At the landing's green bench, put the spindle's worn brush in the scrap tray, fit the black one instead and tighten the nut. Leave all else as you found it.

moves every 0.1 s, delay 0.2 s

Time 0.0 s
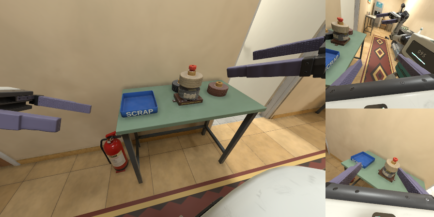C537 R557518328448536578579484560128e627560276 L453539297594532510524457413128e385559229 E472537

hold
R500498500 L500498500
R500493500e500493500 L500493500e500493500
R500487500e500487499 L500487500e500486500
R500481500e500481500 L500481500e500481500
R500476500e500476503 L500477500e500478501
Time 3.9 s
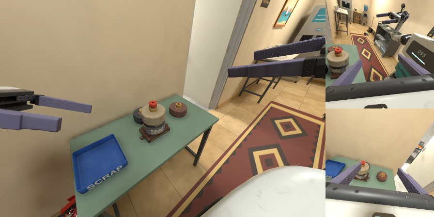C537 R558518328448536578579484560128e628561275 L454539298594532509523457413128e384559234 E472537

B526499464
R500499499 L500499498 B517500477
R499499499 B508500490
L499499498
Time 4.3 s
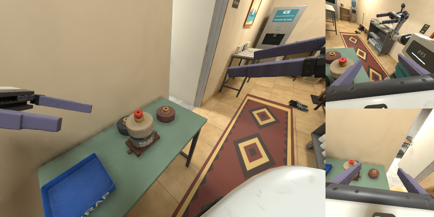C538 R558518328448536578579485560128e627561276 L454539298594532509523457413128e385559230 E472538

hold
R500500500
hold
hold
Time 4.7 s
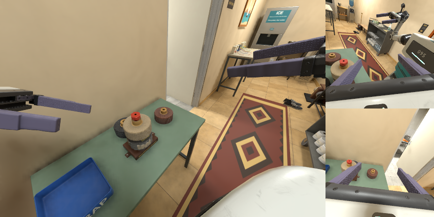C537 R557518328448536578579484560128e627560276 L453539297594532510524457413128e385559229 E472537

hold
E501500
E514502
E541507
E568511
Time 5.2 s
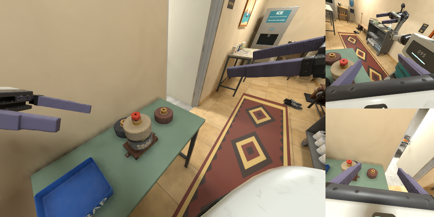C537 R558518328449536578579484559128e627560276 L454539298594532509523457413128e385559229 E472538

E580513
E569511
hold
hold
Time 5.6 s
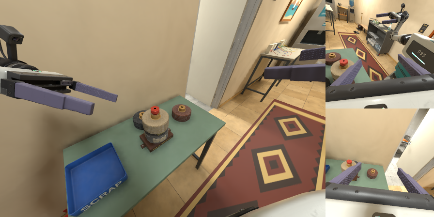C540 R579517313468536588590484540128e635560246 L471538307594532488503457410128e388558256 E485540

hold
hold
hold
hold
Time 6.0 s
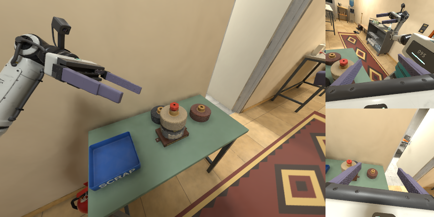C541 R590517301481536591595484526128e636559227 L483537311591532474490457410128e393557273 E493541

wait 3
R500501501499500502500
R500501502499500504500
R500501502499499505500e498502503
R500502503498499506500
R500502504497499508500e499504505
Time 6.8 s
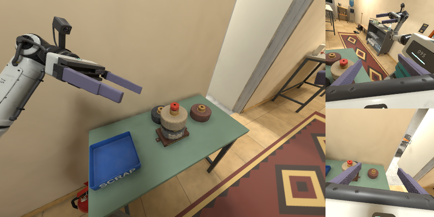C541 R591517302480536591596488526128e636559227 L483537311591532474490457410128e393557273 E493541

R499502504497499509500e498504507
R499503505496499510500e498506507
R499504506495499512500e498506507
R499504507495499513500e497507508
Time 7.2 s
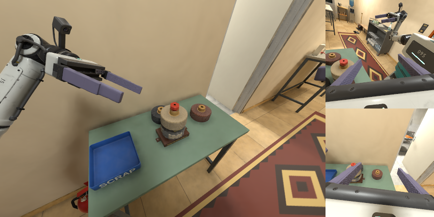C541 R590518303473537589596502528128e635562230 L483537311591532474490457410128e393557273 E493541

R498504508494498514500e497508509
R497504509493498515500e497508510
R495505511493498516500e496508511
R494505511492497517500e495509513
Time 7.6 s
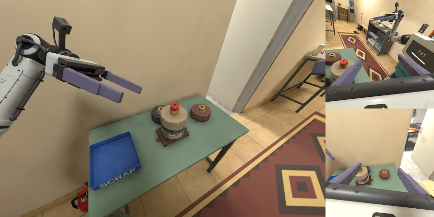C541 R590520307463538585592524530128e634565234 L483537311591532474490457410128e393557273 E493541

R493506512491497518500e494508515
R491506513490497518500e494508516
R489506514489496518500e494507517
R487505515488495517500e494506519
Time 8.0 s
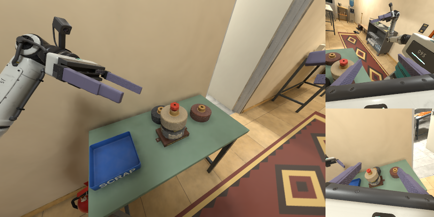C541 R587522311451537579583548529128e632568238 L483537311591532474490457410128e393557273 E493541

R484505516487495517500e493505520
R482505516486495517500e492505521
R480506516485494517500e491505522
R477506517484494516500e491503524
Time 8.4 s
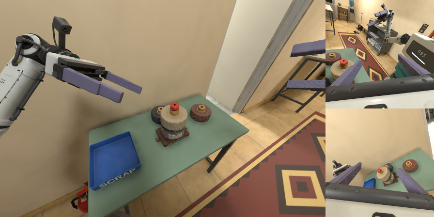C541 R581525318436536568564573523128e630571246 L483537311591532474490457410128e393557273 E493541

R474505517483494514500e490501525
R471506516481494513500e489500526
R467510515479493512500e487501526
R462512514478493511500e484501527
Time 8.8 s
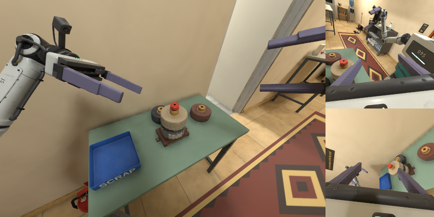C541 R569527326420533550540591504128e624572260 L483537311591532474490457410128e393558273 E493541

R458512513477493509500e483499528
R456513510476493506500e483497528
R455513508475493504500e482494528
R453512505476494501500
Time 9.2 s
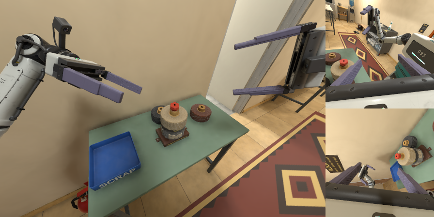C541 R552532332410534528527593475128e617571272 L483537311591532474490457410128e393558273 E493541

R452513503477495498500
R453514501477495496500e481486526
R455515498478496493500e482484524
R457516496479498491500e482481523
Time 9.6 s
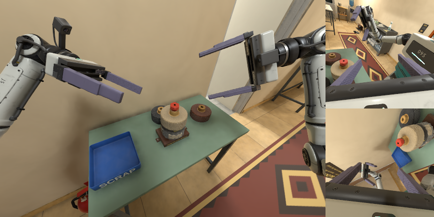C541 R531538334409540505531577445128e609566285 L483537311591532474490457410128e393557273 E493541

R460517496480499489500e482479522
R463519496481500487500e482477520
R467520495483502484500e481477518
R472521496485504483500e482475516
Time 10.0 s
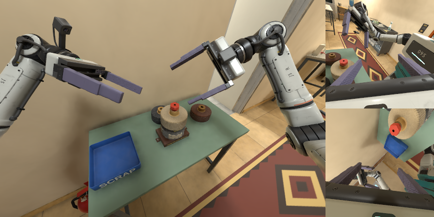C541 R512545333416553487543550425128e600556295 L483537311591532474490457410128e393557273 E493541

R477522497487505482500e483473514
R483522499488507482500e484473512
R488521501490509481500e484474510
R492520503492510481500e485472508
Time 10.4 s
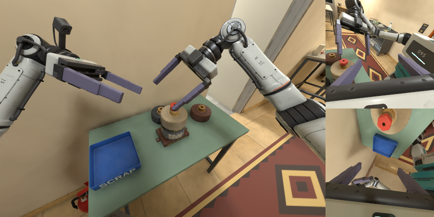C541 R500555331431569477548519414128e592545302 L483537311591532474490457410128e393558273 E493541

R496519506494510481500e486471506 Le500500500
R501518508496511482500e487472504
R505516510497513482500e488474502
R508513512498514483500e488475501
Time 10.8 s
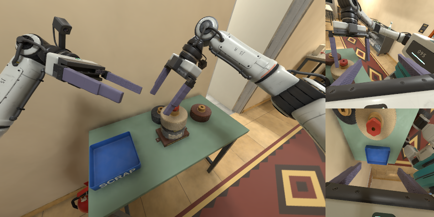C541 R498564333450584477536495407128e585532305 L483537311591532474490457410128e393558273 E493541

R511510513500513484500e489476500
R513508514501513485500e490478499
R515506515502513486500e490478498
R516503515502513487500e491479497
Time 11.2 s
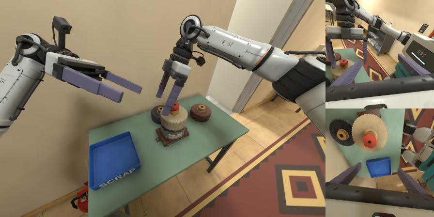C541 R502570339469594483513487402128e580522305 L483537311591532474490457410128e393558273 E493541

R516501514503513488500e492481497
R516499514503512490500e493483497
R516498513503510491500e494485496
R515497512503509492500e494487496
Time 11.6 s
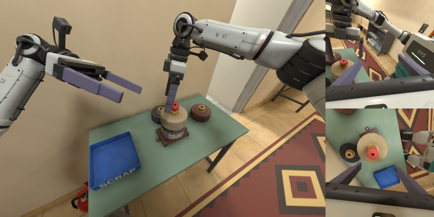C541 R509571345485598491491489401128e576514304 L483537311591532474490457410128e393558273 E493541

R513497511504509493500e495489497
R511496510503508494500e496491497
R510496507502506495500e496491497
R508498505502504496500
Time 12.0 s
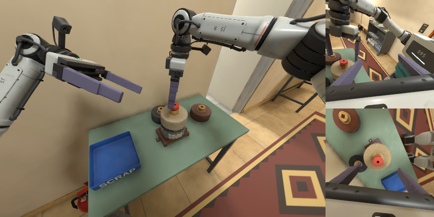C541 R515569350495600497476496403128e574508302 L483537311591532474490457410128e393557273 E493541

R505498504502503498500
hold
R501499501
hold
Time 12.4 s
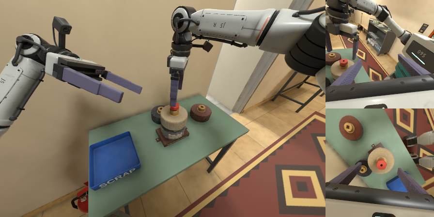C541 R518568352500600500469500405128e573507302 L483537311591532474490457410128e393557273 E493541

hold
hold
hold
R499507498500500499474
R497515497500501499460
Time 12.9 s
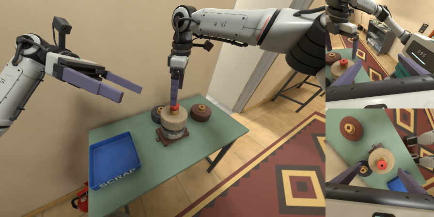C541 R518568353500600500469500405128e573507302 L483537311591532474490457410128e393557273 E493541

R496523496500501500460
R496528495500500500460
R498526496500500500460
R500521499500500500464
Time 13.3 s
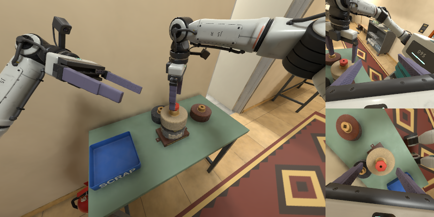C541 R517577351501600500469500405096e574510303 L483537311591532474490457410128e393557273 E493541

R500514500
R500508500
R500503500
hold
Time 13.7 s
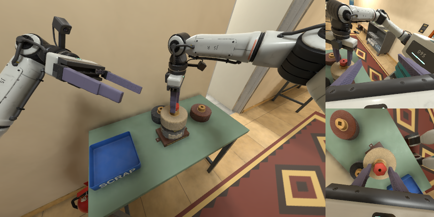C541 R517584350501600500469500405060e575513303 L483537311591532474490457410128e393557273 E493541

hold
R500500500500500500460
R500500500500500500460
R500500500500500500460
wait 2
R500500500500500500460
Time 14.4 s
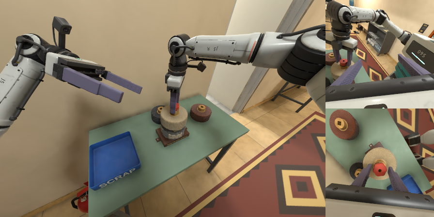C541 R517584350501600500469500405060e575513304 L483537311591532474490457410128e393557273 E493541

R500500500500500500490
R500500500500500500490
R500500500500500500490
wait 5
R500500500500495500500
R500500501500488500500
R500500501500478500500
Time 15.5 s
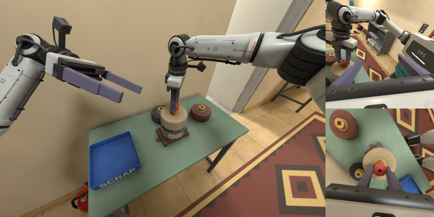C541 R517584350501600500470500405042e575513304 L483537311591532474490457410128e393557273 E493541

R500499501500470500500
R500499501500460501500
R500499501500451501500
R500499501500447501500
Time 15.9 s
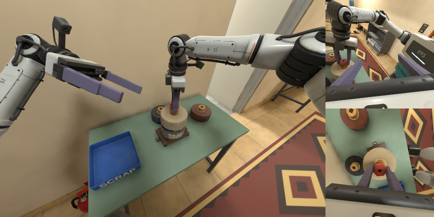C541 R517584350501600500516500401042e575514304 L483537311591532474490457410128e393557273 E493541

R500499501500446501500
R500499501500446501500e502501500
R500499501500446501500
R500499501500446501500
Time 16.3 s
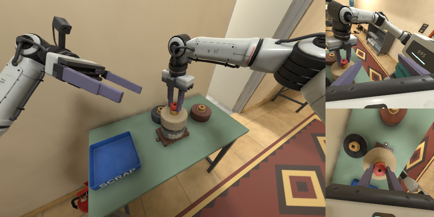C541 R517584350500600500583500444042e576516304 L483537311591532474490457410128e393557273 E493541

R500499501500446501500
R500499501499447500500
R499499501499447500500
R499499501499446500500
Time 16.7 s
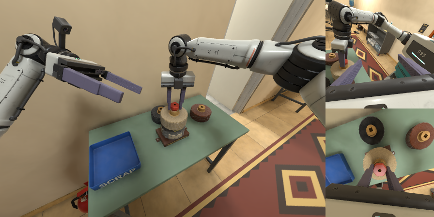C541 R517584350500600501599500512042e577518305 L483537311591532474490457410128e393558273 E493541

R499499501499446500500
R499499501499446500500
R499499501499446500500
R499499501499447500500
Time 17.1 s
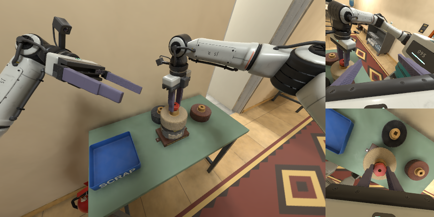C541 R517584350500600500551500586042e577521305 L483537311591532474490457410128e393558273 E493541

R499499501499447500500
R499499501500446500500
R499499500500446500500e498501501
R499499500500446500500
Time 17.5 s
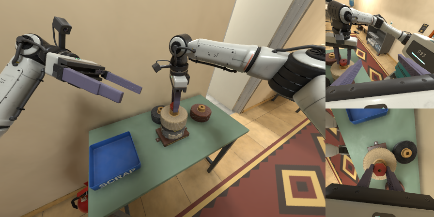C541 R517584350500600500473500596042e577522305 L483537311591532474490457410128e393558273 E493541

R499499500500446500500
R499499500500447500500
R499499500500447500500
R499499500500446500500
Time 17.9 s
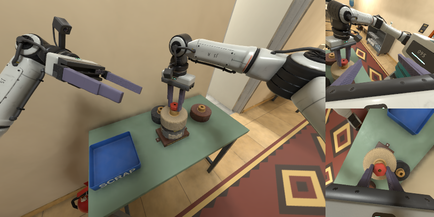C541 R517584350500600500416500555042e577523306 L483537311591532474490457410128e393558273 E493541

R500500500500450500500
R500500500500469500500
hold
hold
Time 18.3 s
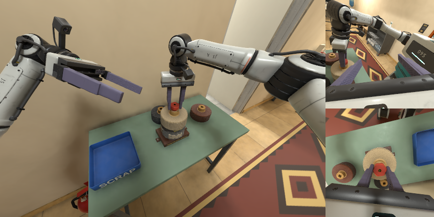C541 R517584350500600500402500481042e577525306 L483537311591532474490457410128e393558273 E493541

hold
R500500500500500500512
hold
hold
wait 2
